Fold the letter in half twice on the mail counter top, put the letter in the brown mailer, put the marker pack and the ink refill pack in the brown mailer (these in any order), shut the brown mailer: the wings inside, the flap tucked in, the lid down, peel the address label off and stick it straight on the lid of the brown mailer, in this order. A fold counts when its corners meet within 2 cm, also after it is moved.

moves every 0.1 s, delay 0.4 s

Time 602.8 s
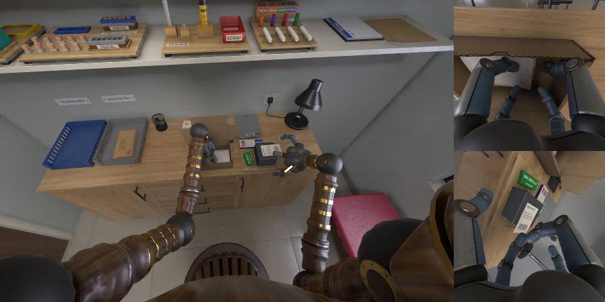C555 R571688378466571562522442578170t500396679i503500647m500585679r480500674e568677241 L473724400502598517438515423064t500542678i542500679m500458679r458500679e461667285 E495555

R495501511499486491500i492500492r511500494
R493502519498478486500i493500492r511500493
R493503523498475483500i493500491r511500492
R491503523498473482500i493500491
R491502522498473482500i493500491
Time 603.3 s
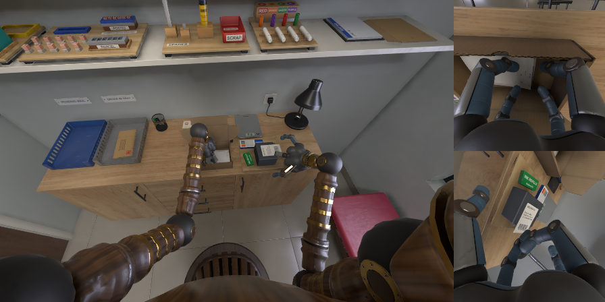C555 R571688378466571562521442579175t500391679i491500634m500585679r497500667e568677243 L473724400502598517438515423064t500542678i542500679m500458679r458500679e461667285 E495555

R491502522498473482500i494500492
R491502522498473482500i495500493
R491502523497474482500i497500496r502500499 L500494498
R491503523498474482500 L500484499
R490503522498473482500 L499476499
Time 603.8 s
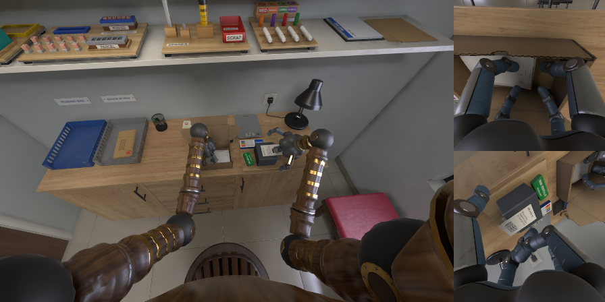C555 R567691390464584541463447576175t500391679i479500620m500585679r511500658e562676271 L473724400502598517438515423064t500542678i542500679m500458679r458500679e461667284 E495555

R490503521498473482500 L499472498
R490503522499474482500 L500467496
R489504521499474482500 L500459493
R486506520499476484500 L497458489500497498500
R481508520499480487500 L491465485501493495500
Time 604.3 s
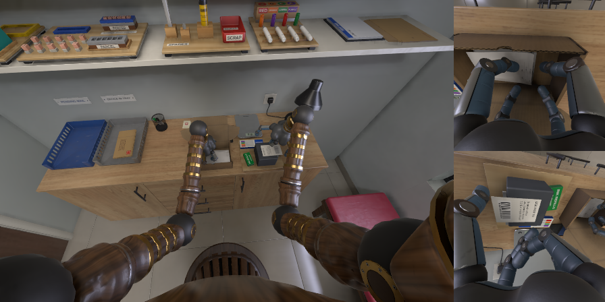C555 R563694402478595521416470545175t500391679i475500614m500585679r512500657e558669294 L473718400502598518438515423064t500542678i542500679m500458679r458500679e462667285 E495555

R473513520500487492500 L485478482502487490500
R464518520 L481490480503481484500
R468516515501499499500 L477497479504477481500
R483507506 L475500479505475480500
L475502478505475480500
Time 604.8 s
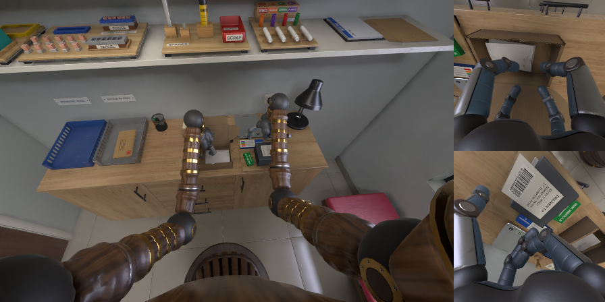C555 R557697414500599512400500501175t500391679i475500614m500585679r512500657e555663307 L472698395504598519442518420064t500542678i542500679m500458679r458500679e462667285 E495555

R500499498501501501500 L476502477505476480500
L476502477505476480500
R500500499 L476503478505476480500
L476503478505476480500
L476503478505475480500
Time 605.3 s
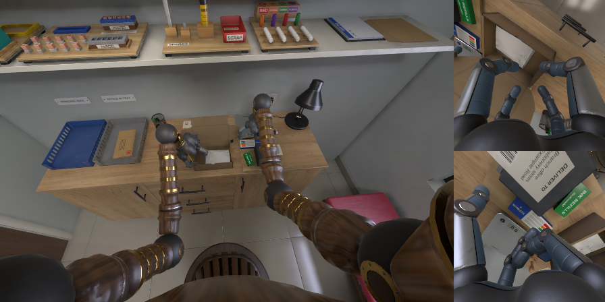C555 R546703421503599512400503496175t500391679i475500614m500585679r512500657e552660311 L461695385526591533489537408064t500542678i542500679m500458679r458500679e451674266 E495555

L477503478505475480500e465493440
L477503477506476480500e471489440
L478503477506476481500e481487442
L478503477506475481500
L478503478506476481500
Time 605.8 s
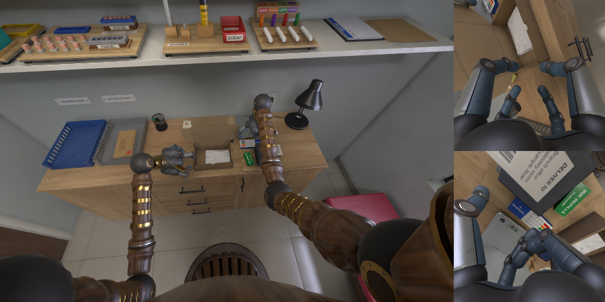C555 R546704421502599512400503497175t500391679i475500614m500585679r512500657e552660311 L449696375536575555545538419064t500542678i542500679m500458679r458500679e431677237 E495555

L479503478506476480500
L484502483504481485500
L493501492502491493500
hold
hold
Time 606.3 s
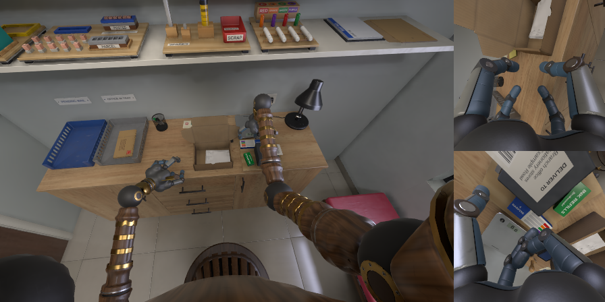C555 R546703421502599512400503497175t500391679i475500614m500585679r512500657e552660312 L436697364529557577587519454064t500542678i542500679m500458679r458500679e422669206 E495555

hold
L501499498
hold
hold
hold
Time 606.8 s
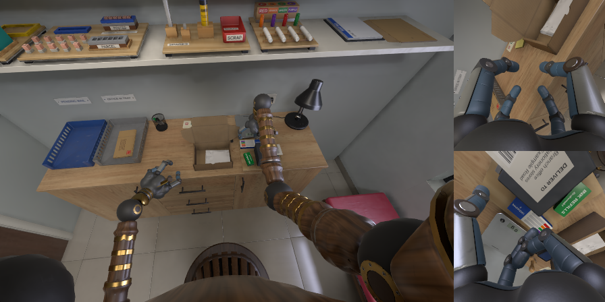C555 R546704421502599512400503497175t500391679i475500614m500585679r512500657e552660312 L431697360522550584595507470064t500542678i542500679m500458679r458500679e425667197 E495555

R502499499
R503499499
hold
L501499499
hold
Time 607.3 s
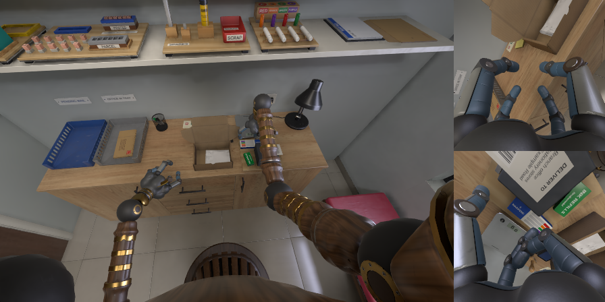C555 R546703421502599512400503497175t500391679i475500614m500585679r512500657e552660312 L432697360523550584595507470064t500542678i542500679m500458679r458500679e425667197 E495555

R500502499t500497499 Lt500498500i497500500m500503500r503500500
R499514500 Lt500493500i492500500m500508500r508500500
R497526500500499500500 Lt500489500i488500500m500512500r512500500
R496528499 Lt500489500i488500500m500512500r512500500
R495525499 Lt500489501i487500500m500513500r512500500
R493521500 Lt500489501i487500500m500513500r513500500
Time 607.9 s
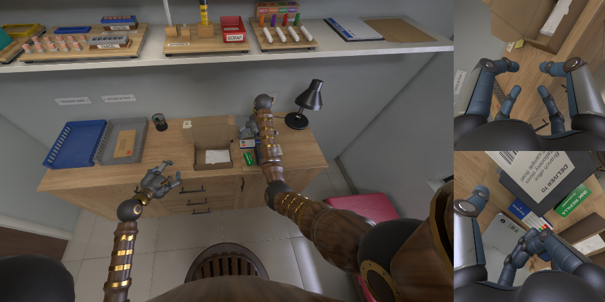C555 R547705421502599512400503497176t500389678i475500614m500585679r512500657e552660312 L432697360523550584595507470062t500541678i541500679m500459679r459500679e425667197 E495555

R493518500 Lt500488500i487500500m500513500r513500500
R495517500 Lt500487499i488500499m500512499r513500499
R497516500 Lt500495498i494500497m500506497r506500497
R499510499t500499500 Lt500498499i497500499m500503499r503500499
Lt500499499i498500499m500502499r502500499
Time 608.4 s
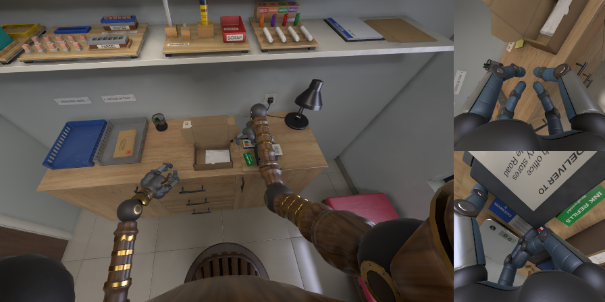C555 R544718422502599512400503496177t500388678i475500614m500585679r512500657e552661310 L432697360523550584595507470030t500525680i524500680m500476680r475500679e425667197 E495555

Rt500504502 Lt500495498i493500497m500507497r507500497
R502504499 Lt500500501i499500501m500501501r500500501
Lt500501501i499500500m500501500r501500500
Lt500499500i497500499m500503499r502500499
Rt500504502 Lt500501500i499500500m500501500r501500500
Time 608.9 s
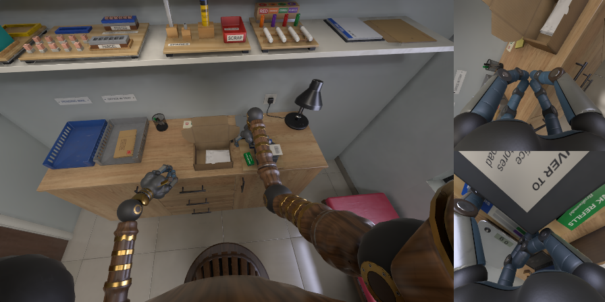C555 R542724423505599513400506496181t500384676i475500614m500585679r512500657e552661310 L432697360523550584595507470008t500514678i514500678m500487678r486500678e426667198 E495555

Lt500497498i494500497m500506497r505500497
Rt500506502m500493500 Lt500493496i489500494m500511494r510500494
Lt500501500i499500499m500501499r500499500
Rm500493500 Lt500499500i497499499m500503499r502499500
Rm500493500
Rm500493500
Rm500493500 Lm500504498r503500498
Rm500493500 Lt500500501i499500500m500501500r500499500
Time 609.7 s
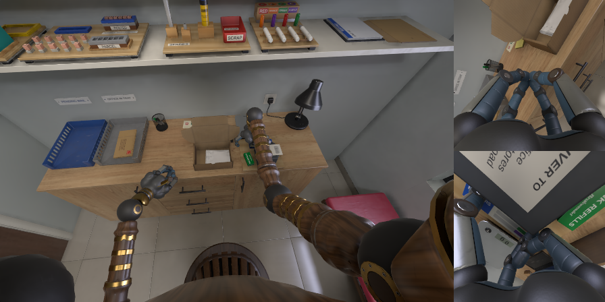C555 R543723423506599513400507496177t500385677i475500614m500581679r512500657e551661310 L432697360523550584595507470004t500513677i511501678m500489678r489501677e426667198 E495555

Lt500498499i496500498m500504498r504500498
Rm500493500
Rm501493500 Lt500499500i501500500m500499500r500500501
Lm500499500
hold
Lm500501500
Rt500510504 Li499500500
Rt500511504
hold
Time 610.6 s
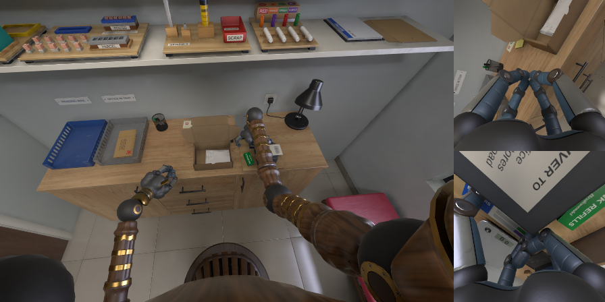C555 R542723423506599513400506496169t500385676i475500614m500573679r512500657e551661310 L432697360523550584595507470007t500514679i512500679m500487679r487500679e426667198 E495555

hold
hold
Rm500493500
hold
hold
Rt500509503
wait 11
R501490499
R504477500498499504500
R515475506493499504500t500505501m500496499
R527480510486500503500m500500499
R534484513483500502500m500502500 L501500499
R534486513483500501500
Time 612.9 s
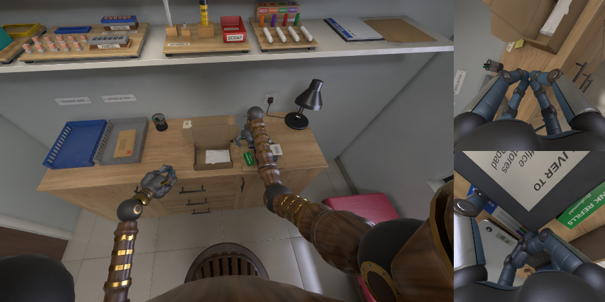C555 R543722422505599512400506496160t500391678i475500614m500571679r512500657e551661310 L432697360523550584595507470007t500514679i513500679m500487680r487500680e425667198 E495555

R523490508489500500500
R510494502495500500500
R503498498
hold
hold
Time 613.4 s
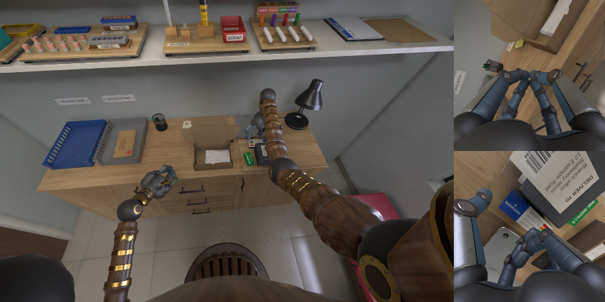C555 R557711427501599487400500495153t500396679i475500614m500569679r512500657e556646330 L432698360522550583595507470007t500514679i513500679m500487680r487500680e425667197 E495555

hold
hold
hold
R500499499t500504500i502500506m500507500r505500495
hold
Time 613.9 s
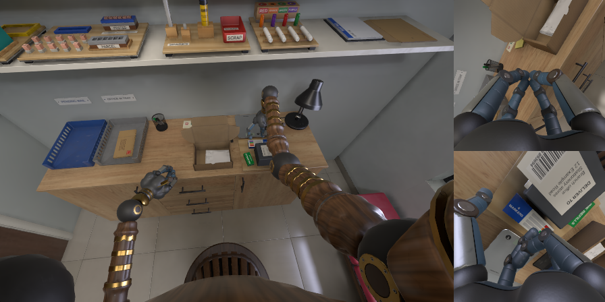C555 R558711427501599484400500495153t500396679i475500614m500569679r512500657e557642334 L432697360523550584595507470007t500514679i513500679m500487680r487500680e425666197 E495555

Rm500507500r505500495
Ri502500506m500507500r505500495
Rm500507500r505500495
Rm500507500r505500495
Rm500507500r505500495
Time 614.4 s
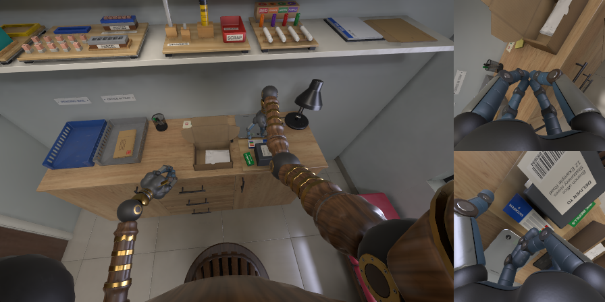C555 R558711427501599484400500495155t500400679i476500615m500575679r514500655e557642334 L432697360523550584595507470007t500514679i513500679m500487680r487500680e425666197 E495555

Ri502500506m500507500
Rm500507499r505500495
Rm500506500
Rm500505500r505500495
Rm500504500
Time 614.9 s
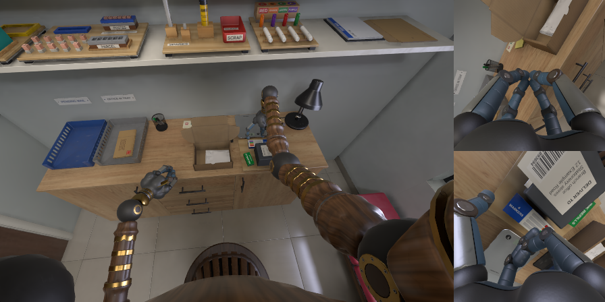C555 R558711427501599484400500495165t500400679i477500615m500585679r515500654e557642334 L432697360523550584595507470007t500514679i513500679m500487680r487500680e425667197 E495555

R500501498m500504500
R497508494498500500500i502500506m500504500
R495517490496500500500m500504500
R496520491496500500500r505500495
R498519494
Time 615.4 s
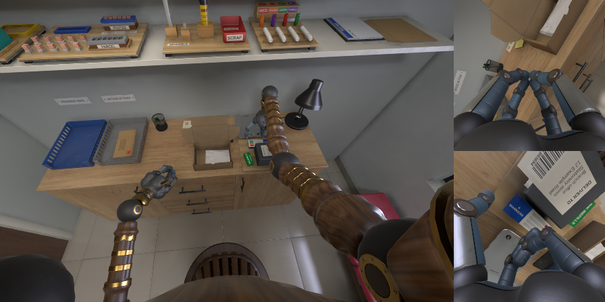C555 R558711427501599484400500495173t500400679i478500615m500593679r516500653e557642334 L432697360523550584595507470007t500514679i513500679m500487680r487500680e425667197 E495555

R499517497
R500516498500500500500r504500495
R501510499
R501508498
Ri502500506r504500495
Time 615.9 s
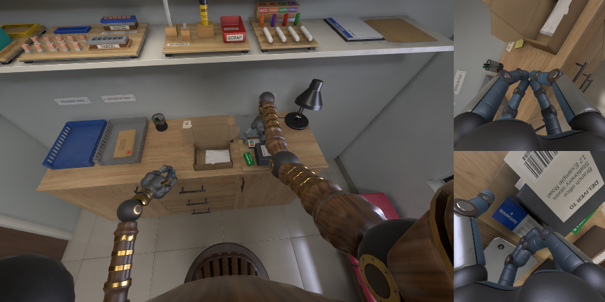C555 R556721424501598479400500495177t500400679i478500615m500597679r517500652e557641334 L432697360523550584595507470007t500514679i513500679m500487680r487500680e425667197 E495555

hold
Ri502500506r504500495
Rr504500495
hold
R501504497499500500500i502501506r504500495
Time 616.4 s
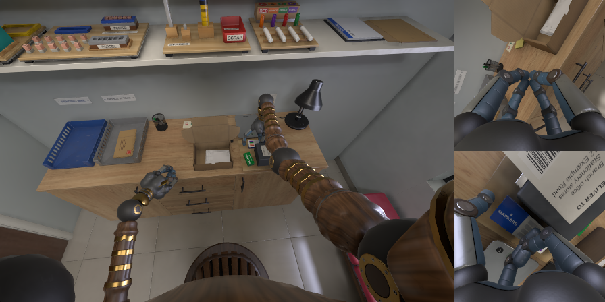C555 R557723425501597478400500495177t500400679i478500615m500597679r517500651e557639337 L432698360523550584595507470007t500514679i513500679m500487680r487500680e425667197 E495555

R502504498496500500500
R502504500495500500500r504500495
R502501500496500500500
R502499499498500499500i502500506r504499495
hold
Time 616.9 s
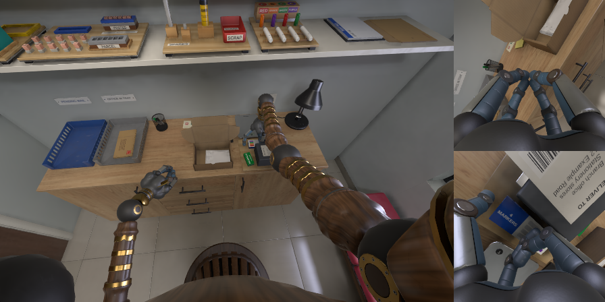C555 R556724424501597474400500495177t500400679i478500615m500597679r517500651e557637339 L432697360523550584595507470007t500514679i513500679m500487680r487500680e425667197 E495555

hold
Rm500499500r504500495
hold
R500499498
hold
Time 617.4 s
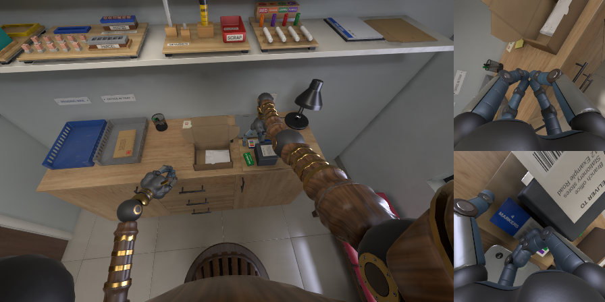C555 R557725424501595469400500495179t500400679i478500615m501599679r517500650e558625347 L432697360523550584595507470007t500514679i513500679m500487680r487500680e425666197 E495555

R499499497
hold
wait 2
Rt500511502i498500499m499496501r496500505
Rm499493501
Rt500510502i497500499
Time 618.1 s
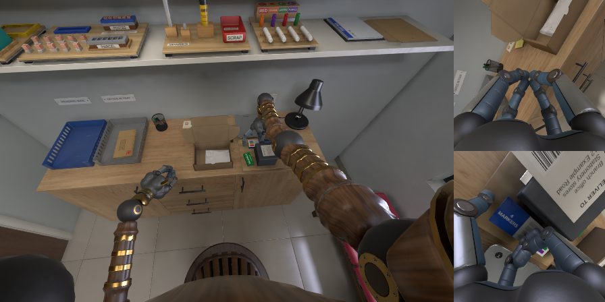C555 R557725424501595469400500495178t500400679i478500615m501598679r517500650e558626346 L432697360523550584595507470007t500514679i513500679m500487680r487500680e425666197 E495555

R500499498500500500500t500510501r498500503
Rt500511501i498500499m499496501
Rt500510500m499497501r499500502
Rt500509500m499496501r499500502
Rt500506499r499500502
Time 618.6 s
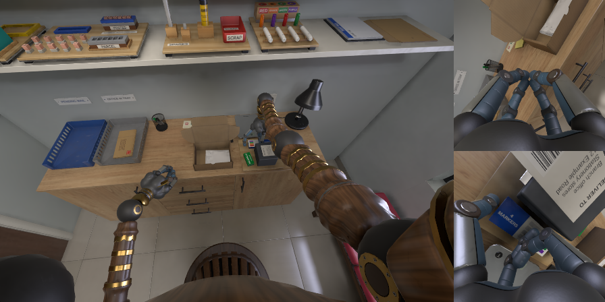C555 R557725424502595469400500495165t500410681i476500614m501594679r513500655e558626346 L432697360523550584595507470007t500514679i513500679m500487680r487500680e425666197 E495555

Rt500504499r499500502
Rt500502498r499500502
Rt500501498
R501500497t500500498
Rt500503499m500493501
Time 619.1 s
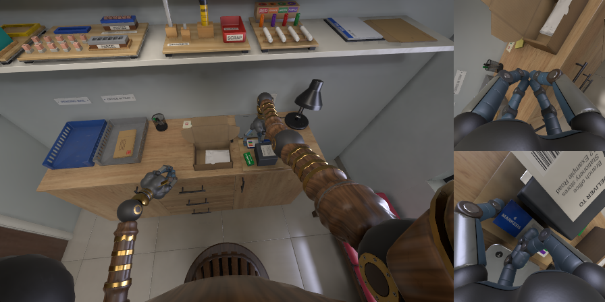C555 R557724425502595469400500495152t500421681i475500614m500592680r511500658e558626347 L432697360523550584595507470007t500514679i513500679m500487680r487500680e425667197 E495555

hold
Rt500503501
Rt500504502
Rt500505502m499494501
Rt500506501
Rt500506500
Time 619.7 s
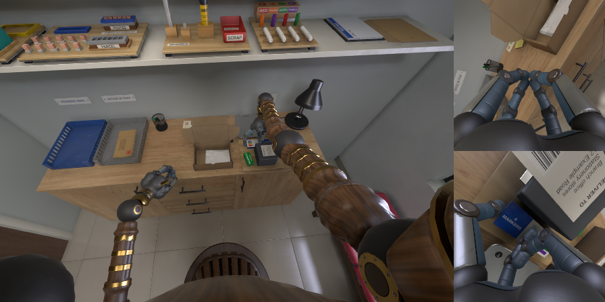C555 R557725424501595469400499495147t500424678i475500614m500591680r510500660e558626346 L432697360523550584595507470007t500514679i513500679m500487680r487500680e425666197 E495555

Rt500504499
Rt500501499
Rt500499498
Rt500499498
hold
Rt500502500
R501498498t500504501
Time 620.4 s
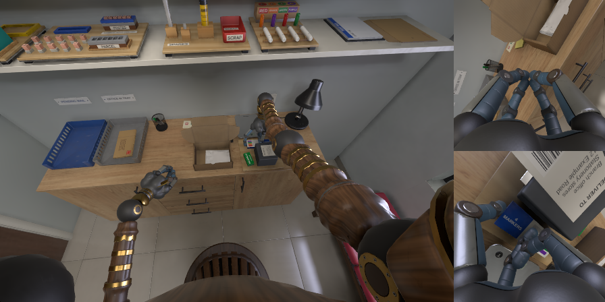C555 R557724425501595469400499495146t500425679i475500614m500591680r510500660e558626346 L432697360523550584595507470007t500514679i513500679m500487680r487500680e425666197 E495555

R500490498501500499500t500505502
R499480498503500499500
R499475498505500500500t500506501
R500474498506500500500t500507500m500494501e494523481
R500476498509500500500e493525478
R499478497512500501500t500505499
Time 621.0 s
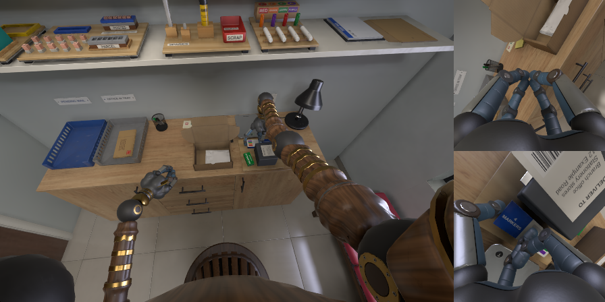C555 R557724424501595469400499495146t500424678i475500614m500590680r510500660e558628345 L432697360523550584595507470007t500514679i513500679m500487680r487500680e425667197 E495555

R500478497513500501500t500502499
R500475496515500501500
R500474496516500501500
R500482496511500501500
R500491498505500501500
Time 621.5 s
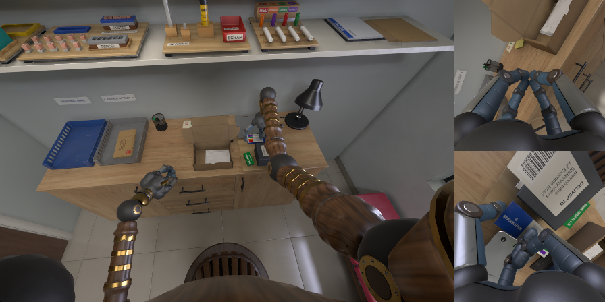C555 R556712424501598482400500495145t500426680i475500614m499591680r510500661e555645330 L432697360523550584595507470007t500514679i513500679m500487680r487500680e425666197 E495555

hold
hold
R501499500
R501498499
hold
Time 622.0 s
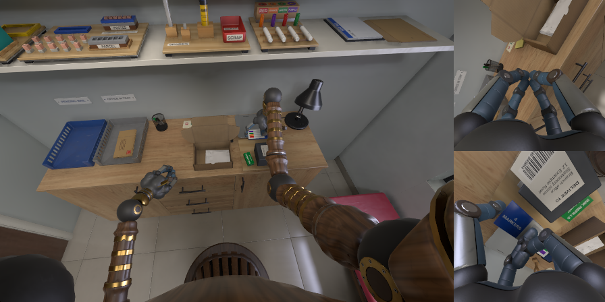C555 R556701424499600507400500495146t500424679i475500614m499590680r510500661e555656318 L432697360523550584595507470007t500514679i513500679m500487680r487500680e425667198 E495555

hold
R502497485502499500500
R504493463504499500500
R502493451503499500500
R497494453
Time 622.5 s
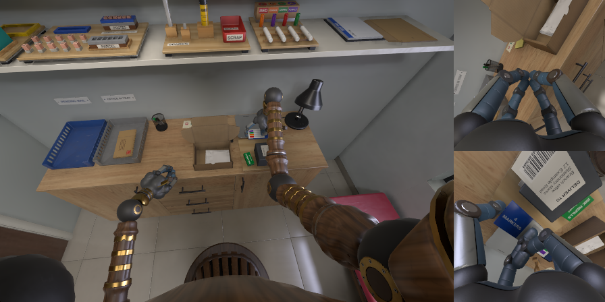C555 R556701424499600506400499495146t500424679i475500614m499590680r510500661e555656318 L432697360523550584595507470007t500514679i513500679m500487680r487500680e425667197 E495555

R482497465
R464500480499499500500
R453501491
R448501495
R447500495
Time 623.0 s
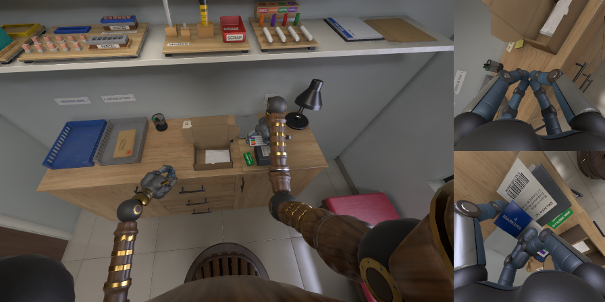C555 R556698407499599511400500494146t500424679i475500614m499590680r510500661e556666302 L432697360523550584595507470007t500514679i513500679m500487680r487500680e425667197 E495555

R447499494
R447499494
R447500495500499501500
R448500496e479493505
R448500495
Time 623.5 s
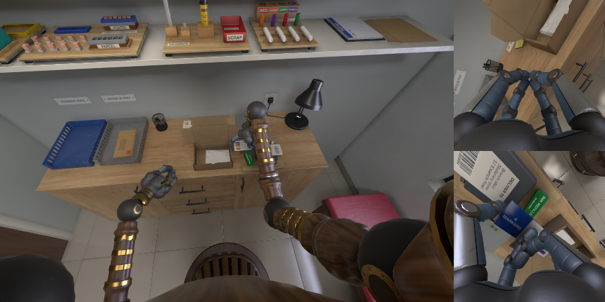C555 R535698401500599511400500493146t500424679i475500614m499590681r510500661e550667298 L432697360523550583595507470007t500514679i513500679m500487680r487500680e425667197 E495555

R449502495
R453504496
R465512498
R480520500
R492526501
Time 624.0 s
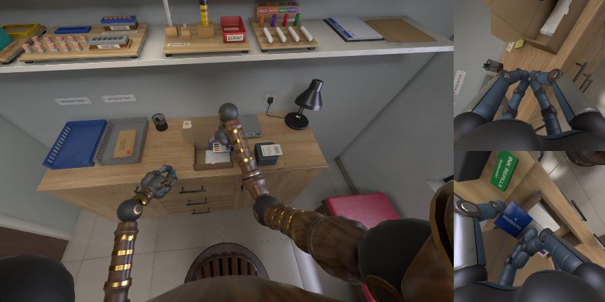C555 R505699399500599510400500493146t500424679i475500614m499590681r510500661e540664301 L432698360522550584595507470007t500514679i513500679m500487680r487500680e425667197 E495555

R498528502
R500527501
R501524499
R502521499
R502520499
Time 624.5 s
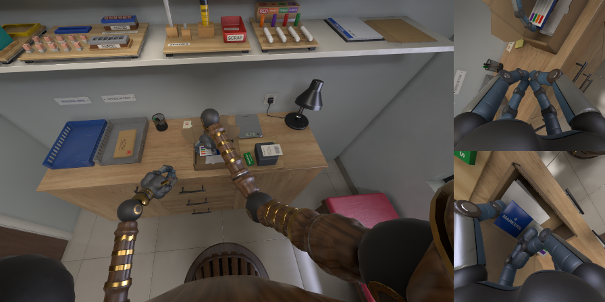C555 R486708399500600510400500492146t500424679i475500614m499590681r510500661e534662302 L432698360523550584595507470007t500514679i513500679m500487680r487500680e426667197 E495555

R501520499
R501520499
R501515500
R501507499
R501502499
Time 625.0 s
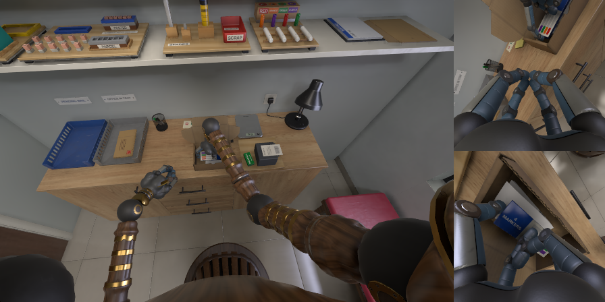C555 R485721399499599510400500492146t500424679i475500614m499590681r510500661e535663301 L432698360523550584595507470007t500514679i513500679m500487680r487500680e426667197 E495555

hold
hold
Rt500495500m500502500
Rt500490499m500504500
Rt500490499
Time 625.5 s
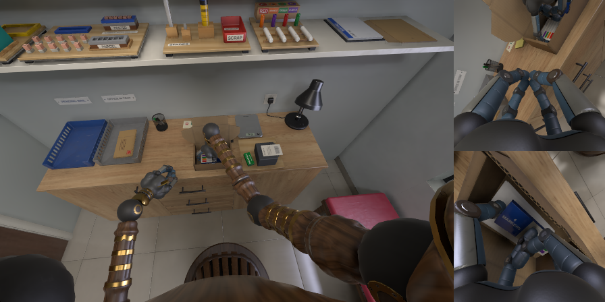C555 R485728399499599510400500492146t500424679i475500614m499590680r510500661e536663300 L432698360523550584595507470007t500514679i513500679m500487680r487500680e426667197 E495555

Rt500490499m500504500
Rt500492499m500506499
Rt500494500m500507499
Rt500497501
Rt500500501
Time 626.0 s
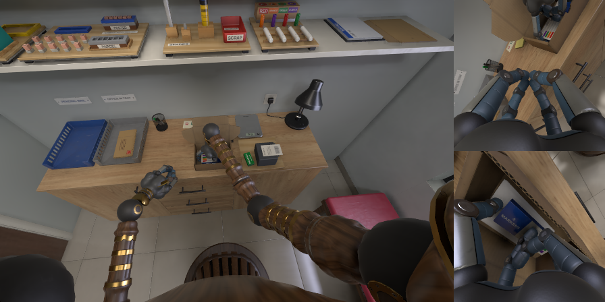C555 R485729399499599510400500492154t500417678i475500614m499591681r510500661e536663300 L432698360523550584595507470007t500514679i513500679m500487680r487500680e426667197 E495555

R501499499t500504501
Rt500507500
hold
Rt500501499m500501499
Rt500496499m500502499
Rt500493499
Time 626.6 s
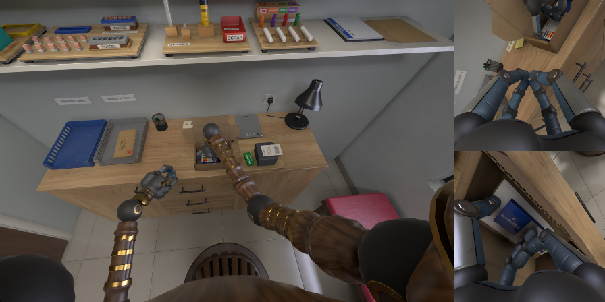C555 R485729399499599510400500492159t500415680i475500614m499593681r510500661e536663300 L432698360523550584595507470007t500514679i513500679m500487680r487500680e426667197 E495555

Rt500491499
R502499500t500491499
R503499500m500505499
hold
hold
hold
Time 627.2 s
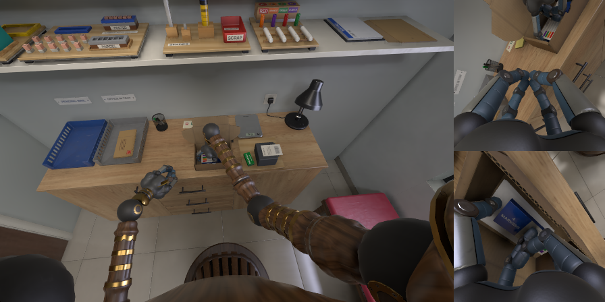C555 R485729399499599510400500492158t500415679i475500614m499592681r510500661e536663300 L432698360523550584595507470007t500514679i513500679m500487680r487500680e426667197 E495555

R500488499
R499476499
R499465500t500509501m500504499
R500460499t500513501m500504499
R501457499t500513501m500502499
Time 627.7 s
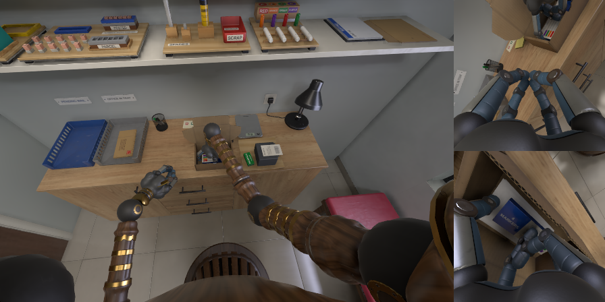C555 R486728400499599510400499492160t500411679i475500614m499590682r510500661e536663300 L432698360523550584595507470007t500514679i513500679m500487680r487500680e426667197 E495555

R501460500t500502500
R501473500t500497500
R501488499m501500499
R501496499
hold
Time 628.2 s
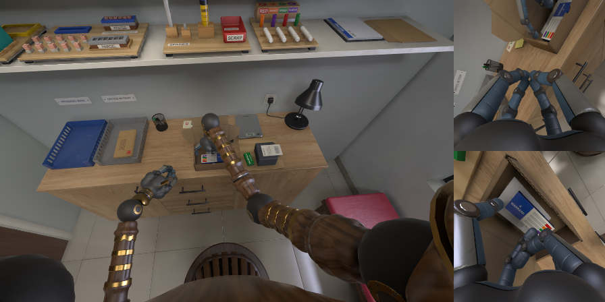C555 R485713399499599511400500492157t500420679i475500614m499596680r510500661e535662302 L432698360523550584595507470007t500514679i513500679m500487680r487500680e426667197 E495555

Rm500501500
Rm500501500
Rt500512500m500494501r503500496
hold
Rt500511500m500493502
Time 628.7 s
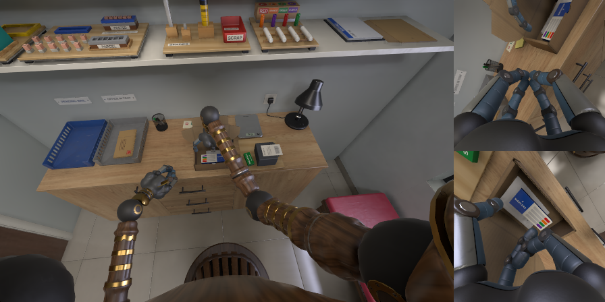C555 R485703399499599510400500492159t500418679i475500614m500596679r510500661e534661304 L432698360523550584595507470007t500514679i513500679m500487680r487500680e426667197 E495555

Rt500505499m500493501r503500496
Rm500493501
Rt500501500m500493501
Rm500493501
Rm500493500
Rm500493501
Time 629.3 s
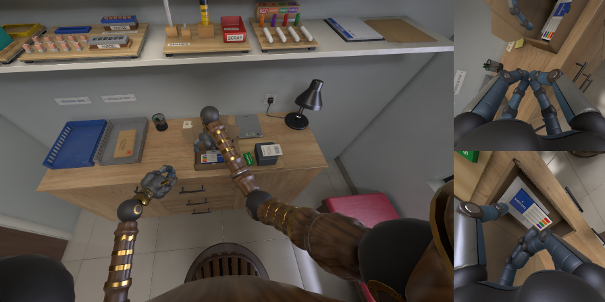C555 R485703400499599510400500492140t500431679i475500614m500590680r512500657e534661304 L432698360523550584595507470007t500514679i513500679m500487680r487500680e426667197 E495555

Rm500494500
hold
hold
R521493494m500498500
R542487489
